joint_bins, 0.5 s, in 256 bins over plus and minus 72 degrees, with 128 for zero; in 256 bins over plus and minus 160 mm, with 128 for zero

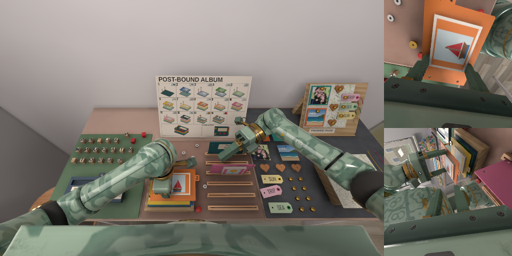R joints 35 36 -51 82 150 -102 24, 344 -105 973, -47 81 -34, 17 -29 -94, 26. L joints 20 21 -56 120 85 -144 32, 273 84 912, 0 1 -100, -100 0 0, 75. Torso joints 445. Base. Head 0 54. Camera 107 0 1472, 58 0 -81, 0 -100 0

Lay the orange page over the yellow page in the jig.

128 128 128 128 128 128 128 60 127 130 129 129 127 130 125 140 128 128 128 128 128 128
